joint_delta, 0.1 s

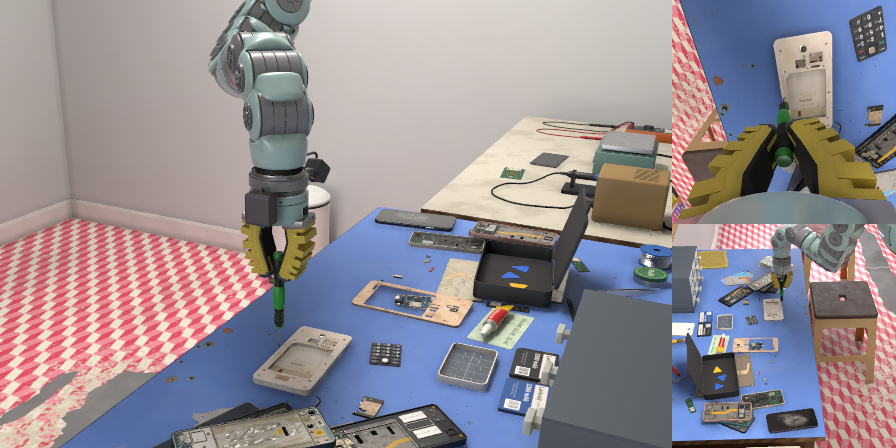R joints 38 8 21 20 41 -35 42, 428 -319 124, 0 0 -100, 100 5 0, 7. Torso joints 722. Camera 824 -1044 472, -38 86 -33, 91 41 3

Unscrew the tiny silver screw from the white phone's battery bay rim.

R528502478504463495770495
